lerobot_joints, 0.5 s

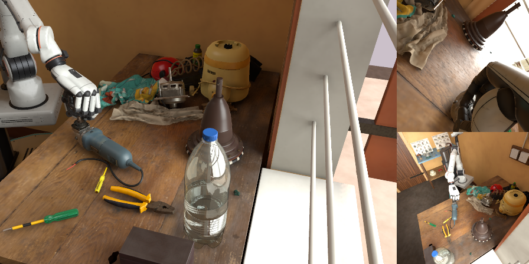R joints 61 1 109 10 40 -68, 374 -487 824, -12 -25 -96, 93 -38 -2, 0, tips 25 56 154, 26 76 157, 9 61 97, -14 57 87, -30 56 78. Torso joints 239. Base. Camera 589 -1586 1511, 14 81 -56, 99 -15 3
{"j1.pos": 61.3, "j2.pos": 0.8, "j3.pos": 108.5, "j4.pos": 10.1, "j5.pos": 40.2, "j6.pos": -68.3, "grip.pos": 0, "thumb_x.pos": 24.6, "thumb_y.pos": 55.7, "thumb_z.pos": 154.5, "index_x.pos": 26.2, "index_y.pos": 76.5, "index_z.pos": 156.7, "middle_x.pos": 9.4, "middle_y.pos": 61.5, "middle_z.pos": 96.8, "ring_x.pos": -13.7, "ring_y.pos": 57.1, "ring_z.pos": 87.0, "little_x.pos": -29.7, "little_y.pos": 56.5, "little_z.pos": 77.7, "t1.pos": 238.5, "forward.pos": 0.0, "left.pos": 0.0, "turn_left.pos": 0.0}

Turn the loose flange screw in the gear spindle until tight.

{"j1.pos": 59.2, "j2.pos": -0.1, "j3.pos": 109.5, "j4.pos": 1.4, "j5.pos": 36.7, "j6.pos": -52.2, "grip.pos": 0, "thumb_x.pos": 24.6, "thumb_y.pos": 58.8, "thumb_z.pos": 153.4, "index_x.pos": 27.4, "index_y.pos": 72.6, "index_z.pos": 154.6, "middle_x.pos": 9.4, "middle_y.pos": 62.6, "middle_z.pos": 94.0, "ring_x.pos": -14.2, "ring_y.pos": 59.0, "ring_z.pos": 83.9, "little_x.pos": -29.3, "little_y.pos": 56.9, "little_z.pos": 76.1, "t1.pos": 238.6, "forward.pos": 0.0, "left.pos": -0.1, "turn_left.pos": 0.0}
